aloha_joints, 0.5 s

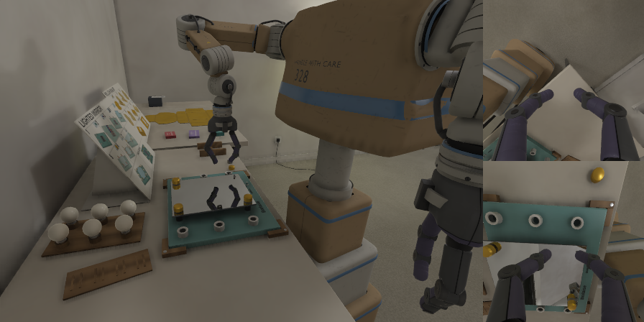R joints 100 32 -118 136 -68 -11 19, 254 -234 105, 0 0 -100, -98 17 0, 36, tips 0 -27 146, 0 26 146. L joints 113 72 -113 140 -84 4 17, 243 382 170, 0 0 -100, 77 64 0, 30, tips 0 24 146, 0 -23 147. Torso joints 548. Base. Camera 545 479 425, -41 -82 -39, -90 45 1
[1.979, 1.257, -1.965, 2.451, -1.470, 0.063, 0.292, 0.24, 0.000, 0.024, 0.146, 0.000, -0.023, 0.147, 1.740, 0.567, -2.067, 2.372, -1.185, -0.198, 0.338, 0.28, 0.000, -0.027, 0.146, 0.000, 0.026, 0.146, 0.548, 0.000, 0.000, 0.000]

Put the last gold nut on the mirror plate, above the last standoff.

[1.979, 1.249, -1.964, 2.451, -1.469, 0.065, 0.300, 0.24, 0.000, 0.024, 0.146, 0.000, -0.023, 0.147, 1.739, 0.571, -2.067, 2.369, -1.184, -0.197, 0.330, 0.28, 0.000, -0.027, 0.146, 0.000, 0.026, 0.146, 0.548, 0.004, -0.008, -0.064]
